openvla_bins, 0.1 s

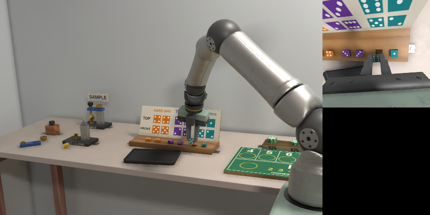R 118 115 1677, -1 88 47, 92 19 -33, 17. Base. Camera 1374, -5 -97 -24

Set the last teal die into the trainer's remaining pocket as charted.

128 128 128 127 130 130 1 128 128 128
